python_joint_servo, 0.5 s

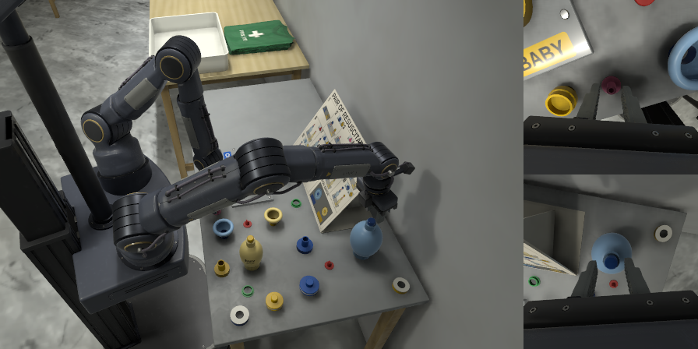R joints 13 50 6 58 -25 59 -2, 652 -342 920, 20 0 -98, 0 -100 0, 38. L joints -44 62 -13 122 -28 10 24, 300 14 749, 0 0 -100, -64 -77 0, 30. Torso joints 508. Base. Camera 94 -796 1749, 30 63 -72, 90 -44 -1
right.servo_j([0.233, 0.870, 0.098, 1.008, -0.438, 1.036, -0.033])
right.gripper.move(0.038)
left.servo_j([-0.773, 1.077, -0.234, 2.137, -0.481, 0.167, 0.422])
left.gripper.move(0.030)
torso.move(0.508)
base.move(0.000, 0.000, 0.000)

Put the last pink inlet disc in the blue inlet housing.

left.servo_j([-0.773, 1.096, -0.237, 2.128, -0.481, 0.156, 0.424])
left.gripper.move(0.000)
